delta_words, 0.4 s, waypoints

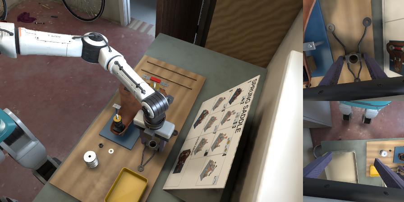R -385 481 163, 0 100 0, 61 0 79, 128. L 22 829 394, 0 100 0, 89 0 -45, 62. Base. Camera 870, 2 81 58, 100 -2 0

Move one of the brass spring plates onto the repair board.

R right 0 L left 5 up 88 away 13 B500500500
